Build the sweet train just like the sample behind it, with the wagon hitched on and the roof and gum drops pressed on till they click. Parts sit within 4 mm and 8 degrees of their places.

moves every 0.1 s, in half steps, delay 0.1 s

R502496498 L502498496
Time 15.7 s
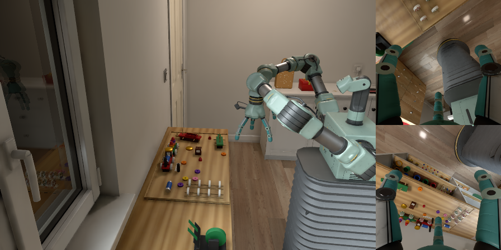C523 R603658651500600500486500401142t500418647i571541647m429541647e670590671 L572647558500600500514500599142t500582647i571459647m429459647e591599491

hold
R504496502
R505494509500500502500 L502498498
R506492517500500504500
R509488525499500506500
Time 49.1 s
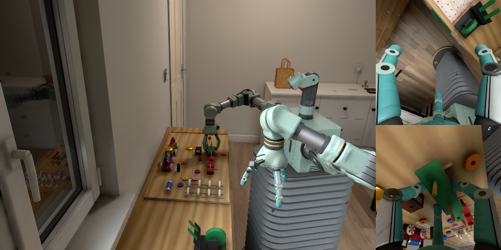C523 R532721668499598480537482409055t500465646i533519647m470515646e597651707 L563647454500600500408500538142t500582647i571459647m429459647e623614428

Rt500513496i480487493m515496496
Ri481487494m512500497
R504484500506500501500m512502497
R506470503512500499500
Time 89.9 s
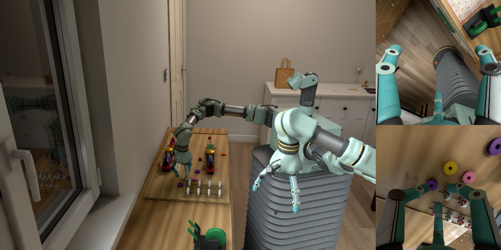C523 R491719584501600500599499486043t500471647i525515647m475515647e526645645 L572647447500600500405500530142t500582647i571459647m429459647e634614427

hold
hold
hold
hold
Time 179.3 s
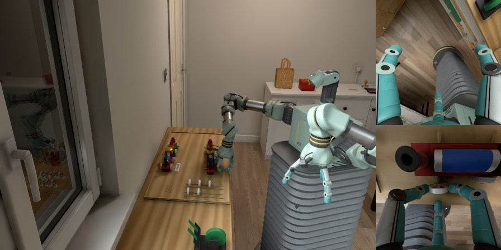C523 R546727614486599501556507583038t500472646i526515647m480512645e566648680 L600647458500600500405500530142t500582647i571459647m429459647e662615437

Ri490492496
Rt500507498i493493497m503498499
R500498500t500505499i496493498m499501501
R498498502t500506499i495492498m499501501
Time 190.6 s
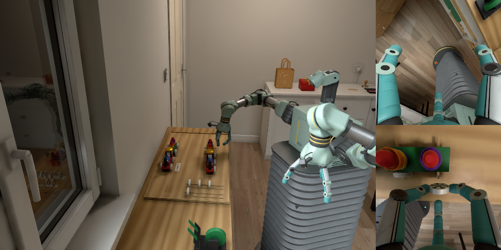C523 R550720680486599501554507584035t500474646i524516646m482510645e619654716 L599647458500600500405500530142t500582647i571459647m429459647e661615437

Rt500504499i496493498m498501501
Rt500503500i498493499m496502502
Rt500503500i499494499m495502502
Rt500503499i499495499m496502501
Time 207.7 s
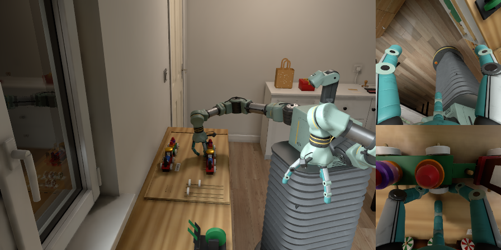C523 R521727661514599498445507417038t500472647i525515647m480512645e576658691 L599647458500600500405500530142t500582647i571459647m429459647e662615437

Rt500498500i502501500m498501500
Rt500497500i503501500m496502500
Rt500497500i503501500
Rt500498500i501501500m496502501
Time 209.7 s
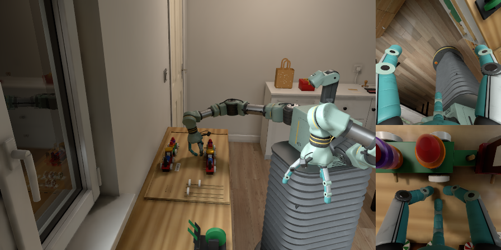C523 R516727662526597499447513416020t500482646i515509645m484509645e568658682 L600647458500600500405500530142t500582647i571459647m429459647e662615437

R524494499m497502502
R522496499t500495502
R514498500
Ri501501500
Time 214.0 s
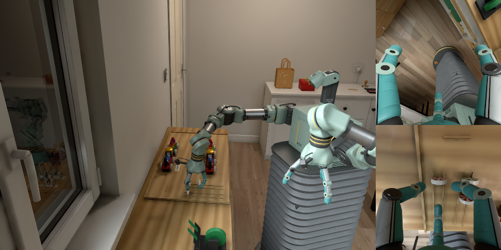C523 R503718562486599502558507581057t500464647i532518647m468518646e549647621 L600647458500600500405500530142t500582647i571459647m429459647e662615437

hold
hold
R501516504
R500534504498502500500
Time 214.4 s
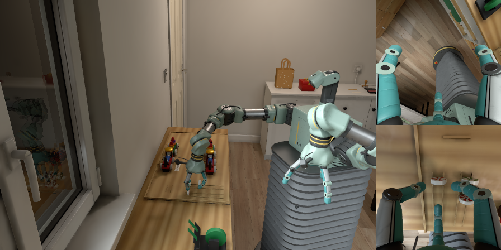C523 R503718563486599501558507581057t500464647i532518647m468518646e549647621 L600647458500600500405500530142t500582647i571459647m429459647e662615437

R498548504
R498544502t500504500i496498500m503498500
R502528502t500505500m504498500
R504512502500500500500t500505500i495498500m504498500
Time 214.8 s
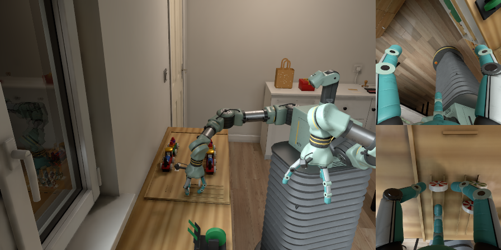C523 R503726563486599501559507580054t500466647i530517647m470517646e549652620 L599647458500600500405500530142t500582647i571459647m429459647e662615437

Rt500505500i496498500m504498500
Rt500505500i496497500m504498500
R502498502i496498500m504498500
R502494502t500502499i497498499m502499499
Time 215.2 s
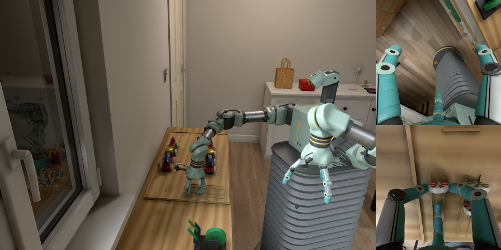C523 R503727563486599501559507580043t500471647i526515647m474515646e549653620 L600647458500600500405500530142t500582647i571459647m429459647e662615437

R502468502t500506498i492495497m507496498
R503438506500504500500t500510496i488492494m511494495
R505422525496526500500t500511496i488491495m510494496
R508430545493550495500t500512496i489489495m508495497
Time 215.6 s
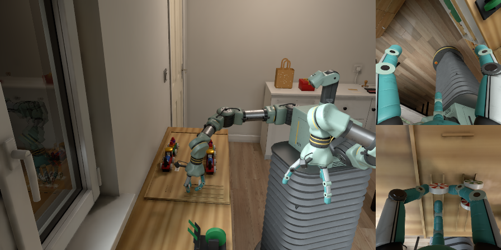C523 R503721563486599501560507579033t500473646i522516645m483510643e549650621 L599647458500600500405500530142t500582647i571459647m429459647e662615437

R510456566491574493500
R513478576489586493500t500510497i492487496m502499500
R514494580491594493500t500507498i495487497m498502502
R514498580491596493500t500505499i497489498m494503503
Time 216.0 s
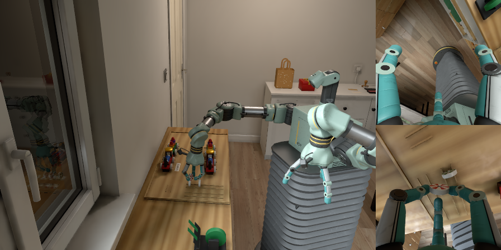C523 R505713576491600501592508538029t500474646i522517646m488507642e549645635 L600647458500600500405500530142t500582647i571459647m429459647e662615437

R512498580493596491500t500504499i499491499m493504503
R514498580493596491500t500503499i499493499m493503502
R514498580495594491500i499495499m495503502
R514498580497594492500t500503499i498496499m496502501
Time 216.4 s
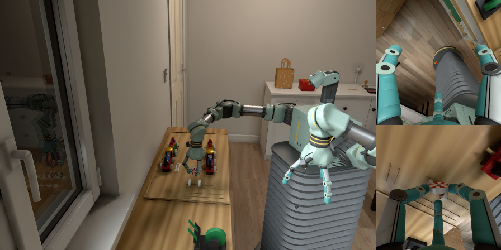C523 R507714590496600500598504479037t500472647i525515647m480511645e551647647 L600647458500600500405500530142t500582647i571459647m429459647e662615437

R512498580497594492500t500502499i498497499m497502501
R512498580499596492500
R514498580501596490500t500503499i497496498
R514498578501596490500t500506498i493494497m504498498
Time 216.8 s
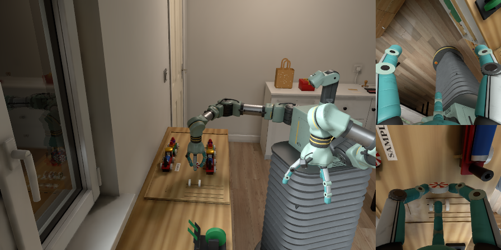C523 R509714603501600500574499433040t500472647i525515647m477513646e554649656 L600647458500600500405500530142t500582647i571459647m429459647e662615437

R514498578503596490500t500509497i489492496m508496497
R514498580503594490500t500511496i488491495m509495496
R512498580505594491500i489490495
R512498580507594491500t500508497i493490496m501499499
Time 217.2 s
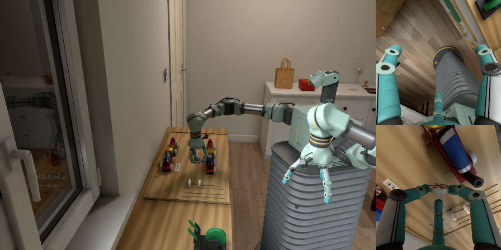C523 R512714617507600499524497403031t500474646i522516646m485509643e558651666 L600647458500600500405500530142t500582647i571459647m429459647e662615437

R512498578509594491500t500505498i496490497m497502501
R515502576509592491500t500504499i498491498m494503503
R513520570509584491500t500503500i499492499m494503503
R511542560509570493500t500505499i497492498m498501501
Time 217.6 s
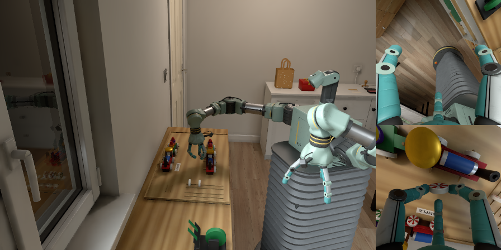C523 R514715632512599498460504408036t500472647i524515647m481511644e563653676 L600647458500600500405500530142t500582647i571459647m429459647e662615437

R507564537507544495500t500506498i495493498
R504570517502520498500t500505498i496494498m500501500
R502550502500506500500t500504499i497495499m498501501
Ri497496499
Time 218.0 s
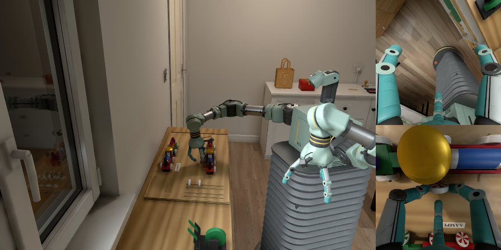C523 R515725637515599498443507418036t500472647i525514647m481511645e565659677 L599647458500600500405500530142t500582647i571459647m429459647e662615437

Ri496495498
R504498500i497495498
Rt500503499i497496498m499501500
Ri498497499m498501500
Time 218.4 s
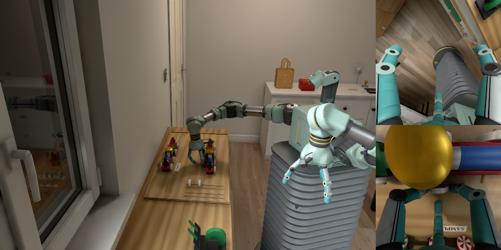C523 R515727637514599498443507418038t500472647i525515647m479512645e565660677 L600647458500600500405500530142t500582647i571459647m429459647e662615437

R504496499
R508494497t500505498i495495498m501499499
R510494497t500507498i492493497m505497499
R510494499t500508497i489492496m507496498
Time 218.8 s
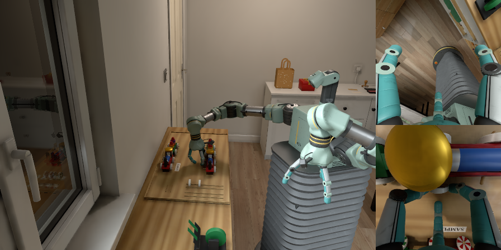C523 R516727636514599498443507418037t500473647i525515647m479512645e565660678 L599647458500600500405500530142t500582647i571459647m429459647e662615437

R508496501t500509497i489491495m507497498
R508496501t500507498i492492496m502499499
R506498499t500505499i496492498m498501501
R506498497t500504499i499492499m495503502
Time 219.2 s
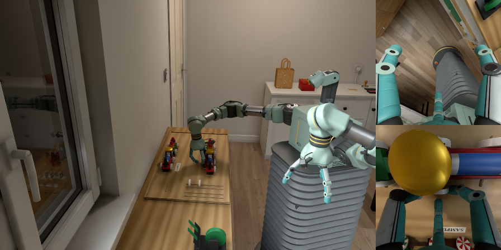C523 R516726637514599498443507418032t500473647i522516646m484509643e565660678 L599647458500600500405500530142t500582647i571459647m429459647e662615437

R506500499t500503499i500494499m495503502
R508500501i500495499m496503501
Rt500503499i499497499m497502501
R508496503m497501501
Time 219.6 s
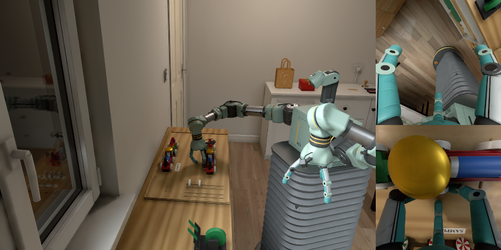C523 R517727636514599498443507418038t500472647i525515647m479512645e566660679 L600647458500600500405500530142t500582647i571459647m429459647e662615437

R508496501t500504499i496495499m500499500
Rt500506498i494494498m503498499
R506498499i493494497m504498498
Ri494494497m502499499
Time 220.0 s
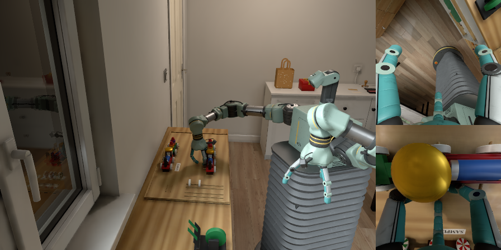C523 R518727636514599498443507418037t500473647i525515647m479512645e566660680 L600647458500600500405500530142t500582647i571459647m429459647e662615437

Rt500504499i496495498m499501500
Ri498495499
hold
Ri497494498
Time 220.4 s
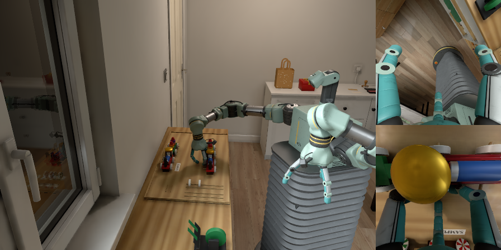C523 R519727636514599498443507418037t500473647i524515647m480512645e566660680 L600647458500600500405500530142t500582647i571459647m429459647e662615437

Rt500505498i496493498m501499500
Ri495493498
Rt500506498m502499499
Ri494493497
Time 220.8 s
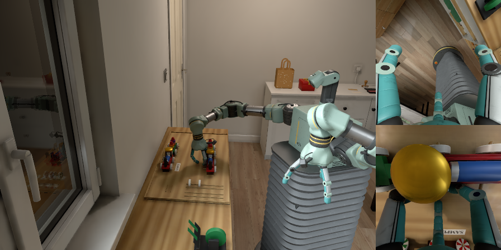C523 R519727636514599498443507418036t500473646i524515647m480511645e566660680 L600647458500600500405500530142t500582647i571459647m429459647e662615437

hold
hold
Ri494492497
Rt500504499i496495498
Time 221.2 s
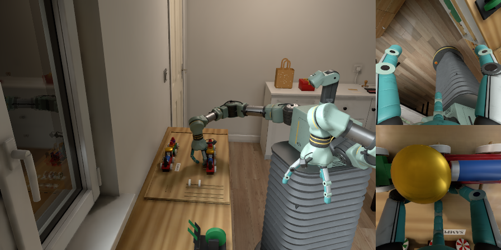C523 R519727636514599498443507418035t500473647i524515646m481511644e566660680 L600647458500600500405500530142t500582647i571459647m429459647e662615437

Rt500501500i499499500
R500498500t500499500i501501500m499501500
Rt500498500i502501500m498501500
Rt500497500i503501500m496502501
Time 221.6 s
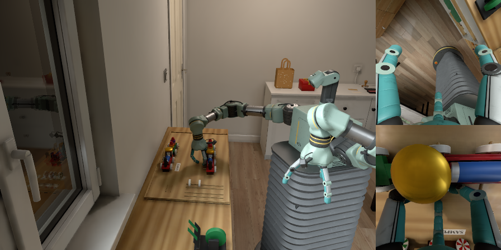C523 R518727636514599498443507418038t500471647i525516647m480511644e566660679 L600647458500600500405500530142t500582647i571459647m429459647e662615437

hold
Rt500498500i501500500
Rm498501500
Rt500495500i504502500m494503501
